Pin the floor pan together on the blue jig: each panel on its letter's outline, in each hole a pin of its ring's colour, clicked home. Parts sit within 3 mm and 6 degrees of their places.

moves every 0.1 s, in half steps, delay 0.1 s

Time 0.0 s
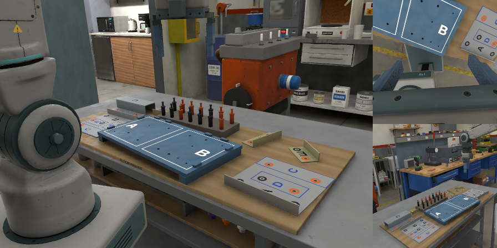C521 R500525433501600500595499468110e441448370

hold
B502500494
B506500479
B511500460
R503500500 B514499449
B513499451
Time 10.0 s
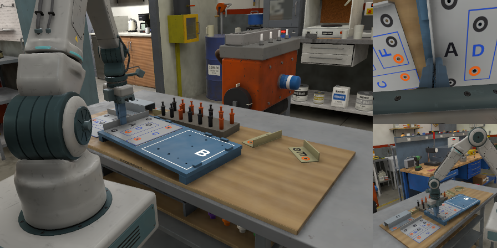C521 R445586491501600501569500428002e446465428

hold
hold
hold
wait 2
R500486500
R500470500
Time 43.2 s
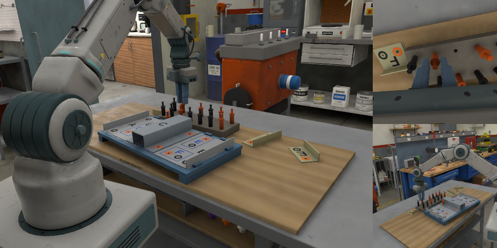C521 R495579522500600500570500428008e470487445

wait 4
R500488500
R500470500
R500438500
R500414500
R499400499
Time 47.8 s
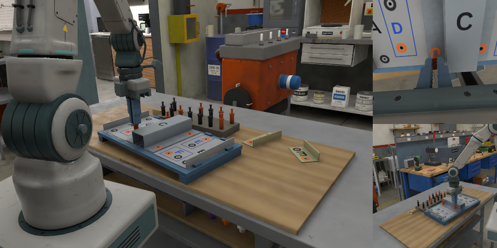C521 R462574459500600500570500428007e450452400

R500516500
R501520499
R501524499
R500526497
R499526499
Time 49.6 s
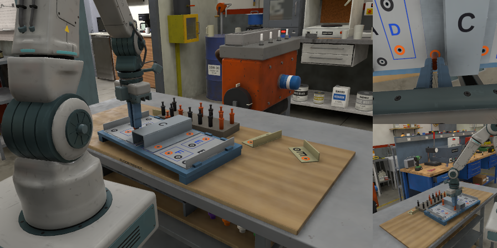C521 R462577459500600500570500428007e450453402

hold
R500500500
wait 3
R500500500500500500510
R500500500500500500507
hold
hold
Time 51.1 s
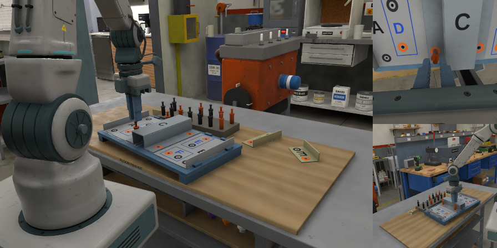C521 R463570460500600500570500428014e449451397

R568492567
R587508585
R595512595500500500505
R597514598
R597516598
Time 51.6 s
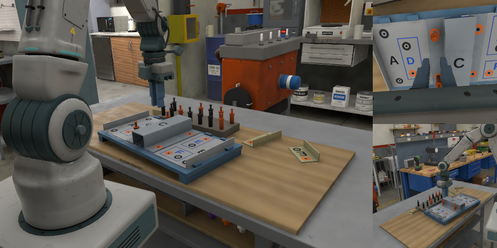C521 R480567477500600500570500428019e457457410

R597516598
R595516595
R589518590
R574516576
R551510551
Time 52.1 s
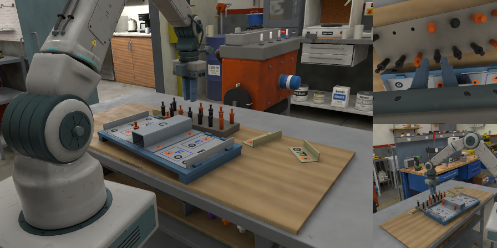C521 R504571501500600499570499428019e471473430

R528506529
hold
R503500503
hold
hold
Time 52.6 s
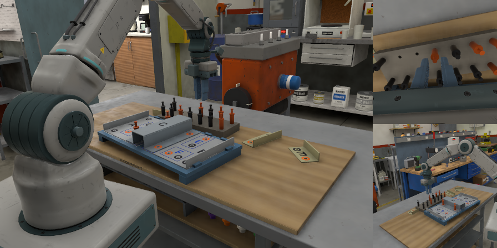C521 R511572508500600499570500428019e475480436

hold
R499508499
R496516496
R497530497
R499534499
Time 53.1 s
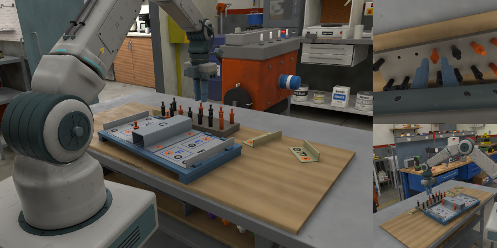C521 R511574508500600500570500428019e475480436

R500528500
R500514500
hold
hold
R500500500500500500480
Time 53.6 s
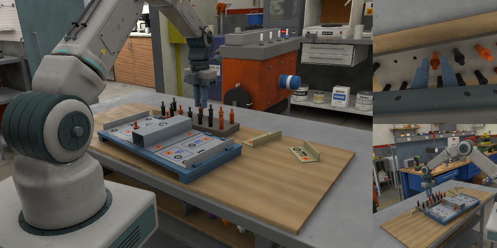C521 R511579508500600500570500428019e476482438

hold
hold
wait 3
R500486500
R500470500
R500438500
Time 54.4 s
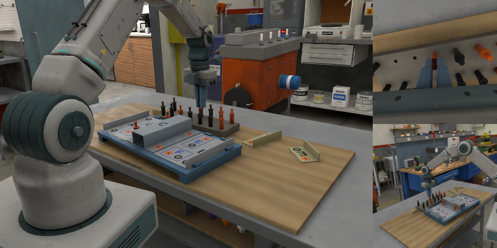C521 R511579508500600500570500428007e476481437

R500414500
R500400497
R500408492
R494438469
R487468444
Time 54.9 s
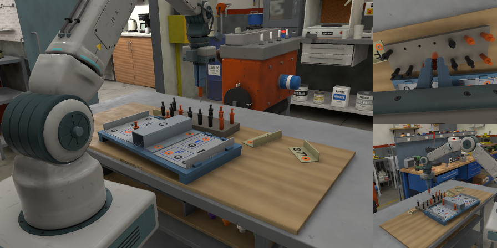C521 R511558507500600500570500428007e473475432

R479488409
R474494385
R470498369
R471500368
R474502382
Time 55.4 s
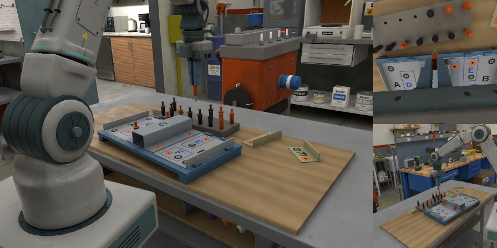C521 R505554484501600500570500428007e466460414

R478508402
R484528435
R492550468
R498564490
R500564497
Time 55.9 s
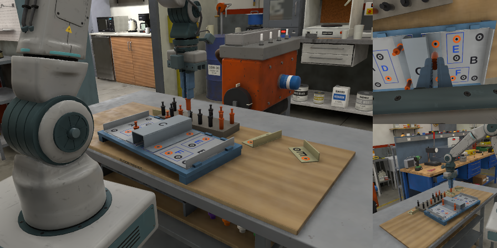C521 R500560463500600500570500428007e460454401

R499542499
R500518500
R500504500
hold
hold
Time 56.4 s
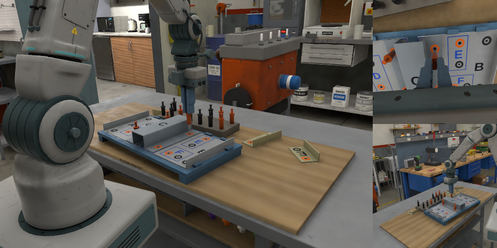C521 R500569462500600500570500428007e463456405

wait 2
R500500500
R500502500
R500508500
R500512500
R499512499
R499512499
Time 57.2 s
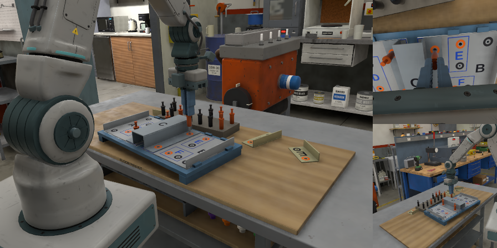C521 R500571462500600500570500428007e463456406

R500512500
R501512501
R500510500
R500510500
R500514500
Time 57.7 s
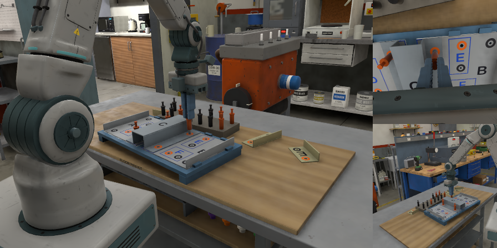C521 R500573462500600500570500428007e464457407

R500516500
R500516500
R500516500
R500518500
R499522499
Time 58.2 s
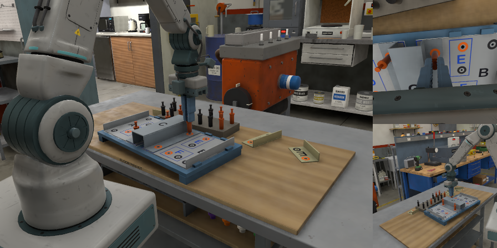C521 R500575463501600500570500428007e465458408

R500526497
R500526497
R499524499
R499528499
R499534499
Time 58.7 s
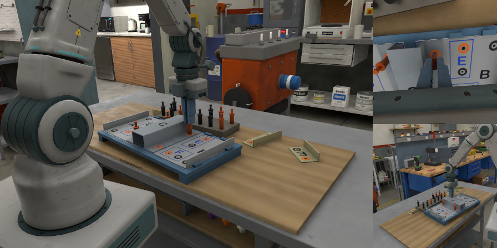C521 R501577463501600500570500428007e465458409

R501502501
R500502500
hold
hold
hold
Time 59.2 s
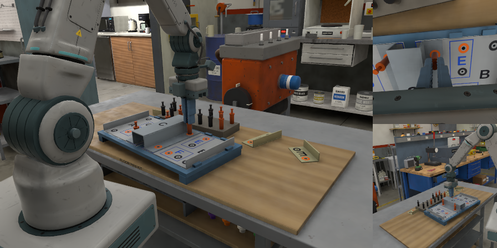C521 R501577463500600500570500428007e465458409

hold
R499500499
R499498499
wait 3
R499498499500500500510
R499498499500500500507
hold
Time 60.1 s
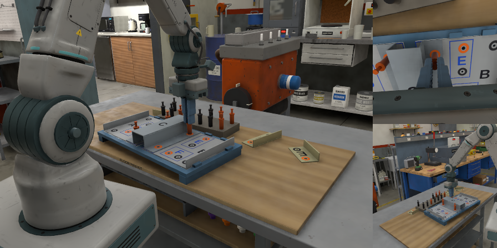C521 R500577463501600500570500428016e465458409

hold
R500492500
R500480500
R503462503
R510446510
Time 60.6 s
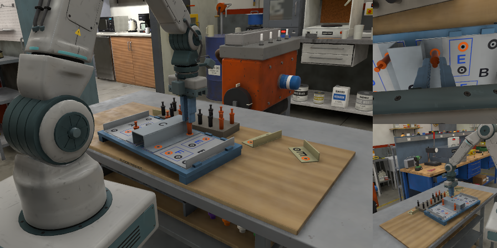C521 R500575462501600500570500428014e464457408

R523450528
R544474553
R566500579
R580514595
R583522598501500501505
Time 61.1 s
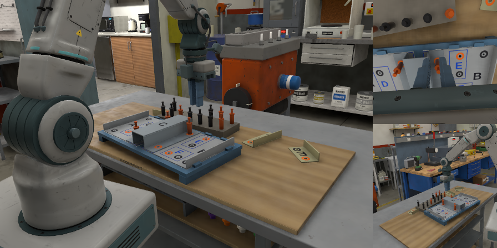C521 R509566472501600500570500428014e467460411

R580528595
R566528579
R544520553
R523510528
hold
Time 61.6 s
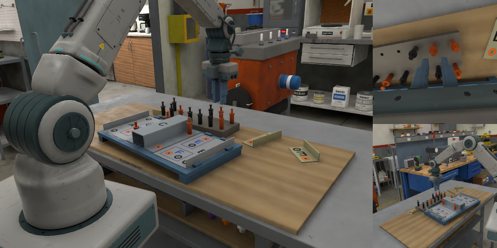C521 R526572493500600500570500428019e480476428

R503502503
hold
hold
R497508500
R496516499
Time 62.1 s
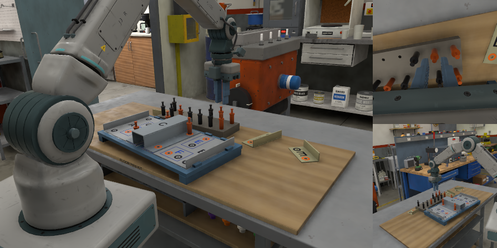C521 R527572495500600500570500428019e481477429

R496528499
R499534499
R500526500
R501512501
R500502500
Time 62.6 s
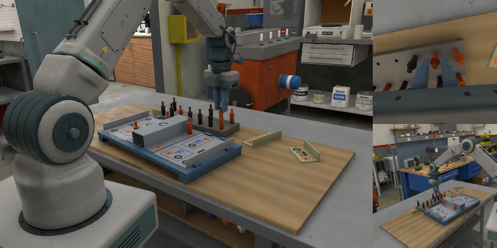C521 R527579495500600500570500428019e482479431

hold
R500500500500500500480
hold
hold
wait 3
R500488500
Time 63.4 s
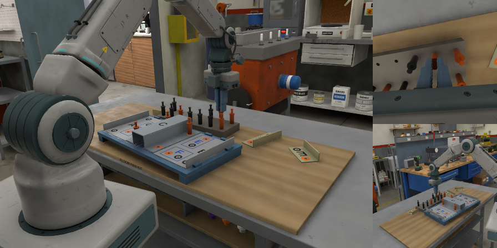C521 R527579495500600500570500428007e482479431

R500470500
R500438500
R500412500
R500398500
R497402497
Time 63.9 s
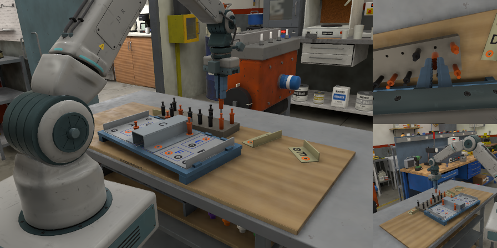C521 R527565494500600501570500428007e480475428

R487426485
R471454467
R448480442
R427492420
R414498405
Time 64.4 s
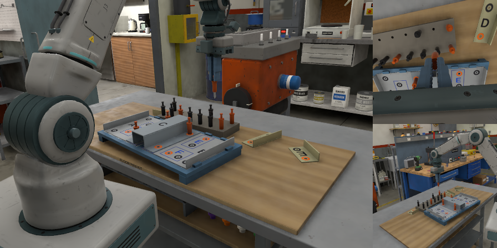C521 R519552486500600501570500428007e473466419

R408498399
R407500398497500500500
R407498398
R407498398
R411498399
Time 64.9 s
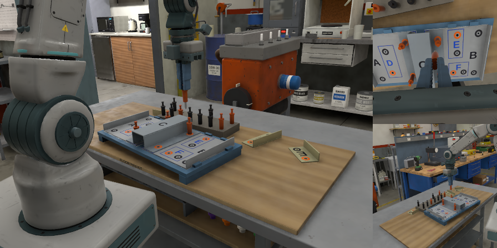C521 R496552461501600500570500428007e457452397

R420502410
R433508425
R456530453
R477552475
R493570493
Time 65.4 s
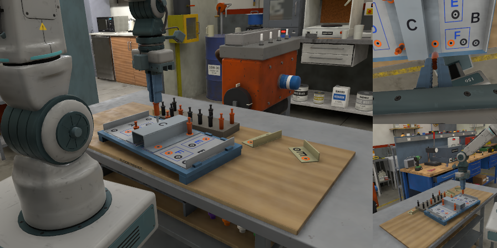C521 R479556442501600500570500428007e445448378

R499574499
R500554500
R500530500
hold
hold
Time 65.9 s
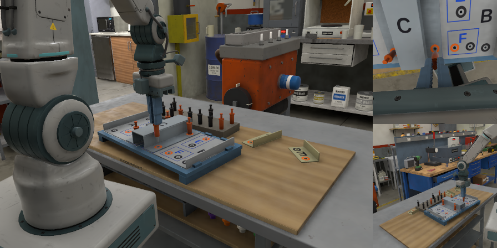C521 R479569442500600500570500428007e449449386

hold
R500500500
R500502500
R500504500
R500508500
R500510500
R500512500
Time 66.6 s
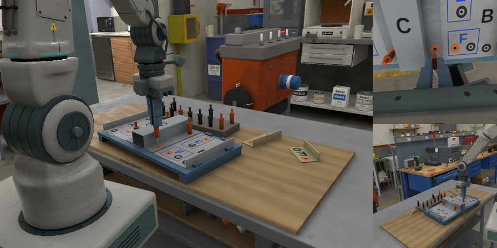C521 R479570442500600500570500428007e450449387

R500512500
R500512500
R500512500
R501512501
R500512500
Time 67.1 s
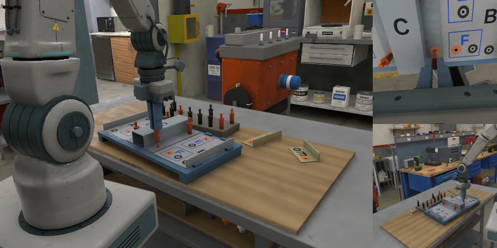C521 R479573442500600500570500428007e451450389

R500514500
R500516500
R500516500
R500516500
R500520500
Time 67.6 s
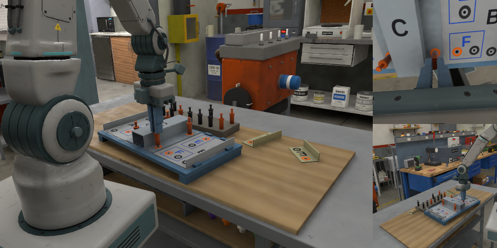C521 R479575442500600500570500428007e452450391

R499524499
R499526499
R499524499
R499524499
R499528499
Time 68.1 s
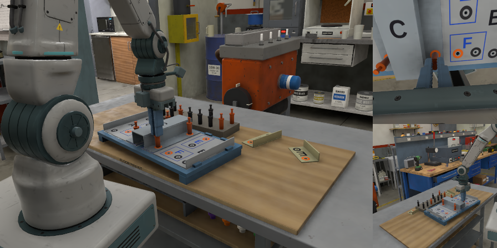C521 R479577442501600500570500428007e453451393

R501500501500500500500
R500500500
hold
hold
hold
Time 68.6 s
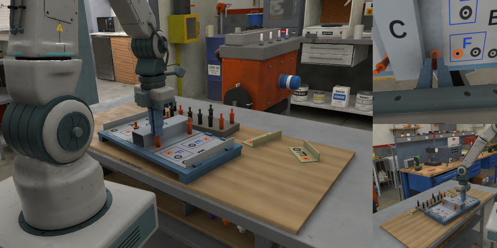C521 R479577442501600500570500428007e452451392

hold
R499500499499500501500
hold
hold
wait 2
R500500500500500500510
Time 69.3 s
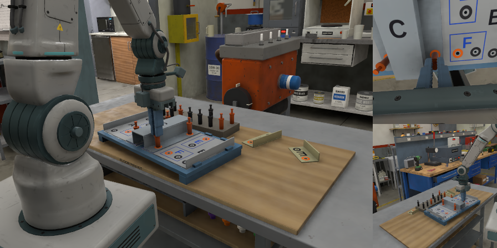C521 R479577442500600500570500428007e453451392

R500500500500500500507
hold
hold
R500494500
R500480500
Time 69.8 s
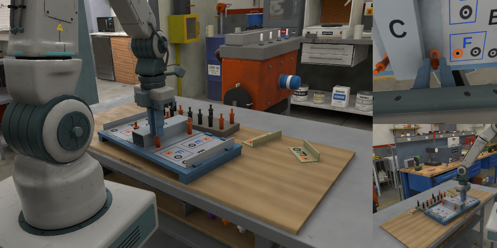C521 R479577442500600500570500428014e453451392

R500462503
R500444511
R504448534
R506470566
R510494597
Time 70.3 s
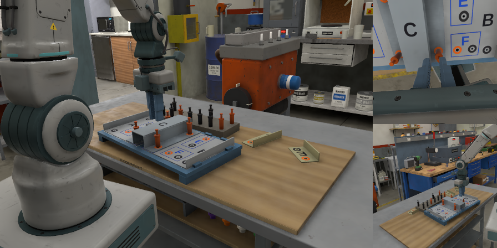C521 R479566446501600500570500428014e449449387

R512506621
R512508633500500500505
R511510637
R512512638
R514514637
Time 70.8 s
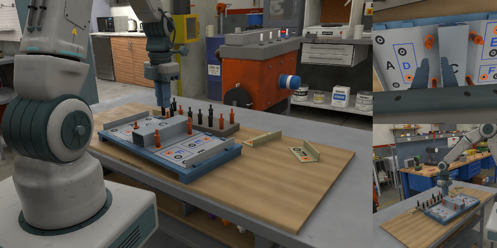C521 R482567478500600499570499428019e457456409

R514514637
R514514637501500501500
R512514635
R513514631
R512512613
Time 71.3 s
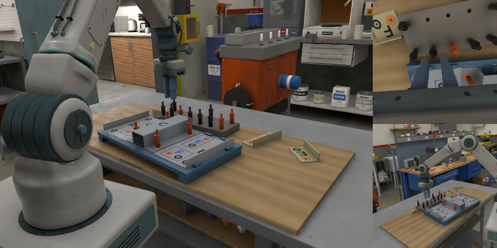C521 R485571512500600499570500428019e463473434

R509508586
R506504552
R502502524
R502502507
hold
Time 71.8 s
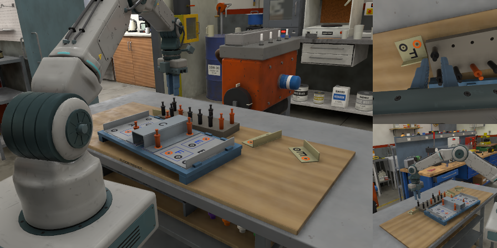C521 R486572528500600499570500428019e465488447

hold
hold
R500506500
R500514500
R499528499
R499534499
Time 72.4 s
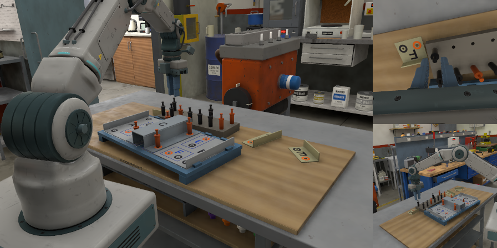C521 R487574528500600500570500428019e465489448

R500528500
R500512500
R500502500
hold
R500500500500500500480
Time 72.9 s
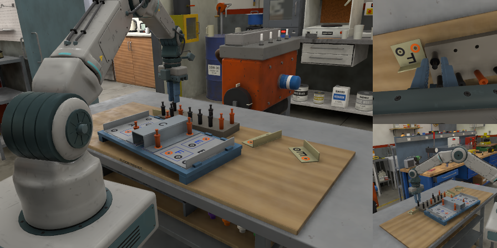C521 R487579528500600500570500428019e466490449

hold
hold
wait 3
R500488500
R500470500
R500438500
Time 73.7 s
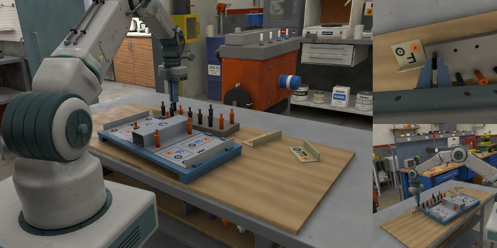C521 R487578528500600500570500428007e466490449

R501412499
R500402497
R496408493
R481438476
R463468454
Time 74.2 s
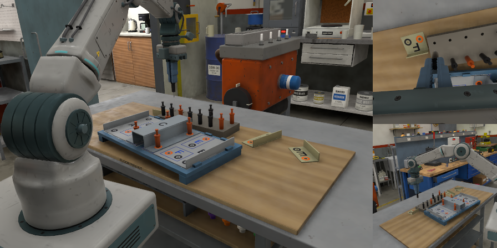C521 R486558528500600500570500428007e464484444

R440488427
R427496409
R425500404
R434506415
R455524443
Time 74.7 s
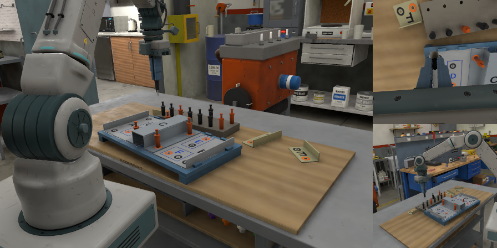C521 R472554510500600500570500428007e456467428

R475546468
R491566489
R498570496
R500550500
R500524500
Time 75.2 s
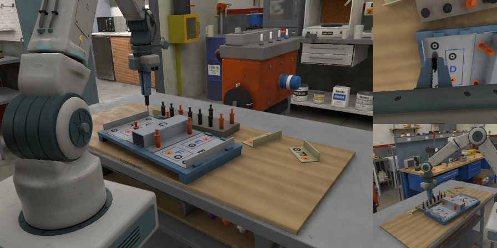C521 R465566502500600500570500428007e454465426

R500508500
hold
hold
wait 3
R500500500
R500504500
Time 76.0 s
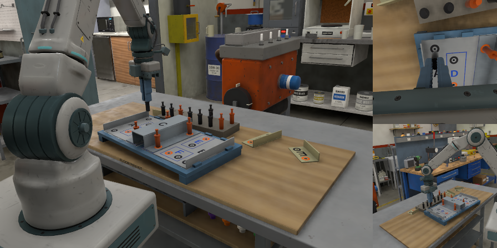C521 R465570502500600500570500428007e454466427

R500510500
R500512500
R500512500
R500510500
R500512500
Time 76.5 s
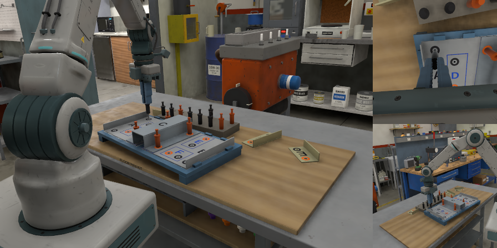C521 R465572502500600500570500428007e454467428

R500512500
R500512500
R500512500
R501516499
R501518499
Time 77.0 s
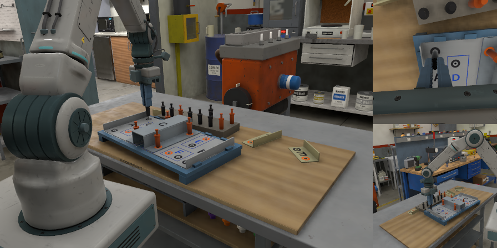C521 R465574502500600500570500428007e454467429

R501518499
R500518500
R500520500
R500524500
R500528497
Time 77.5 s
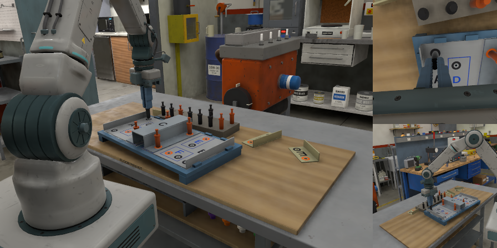C521 R465576502500600500570500428008e454468430

R500530497
R499526499
R499530499
R500534500
R500502503500500500500
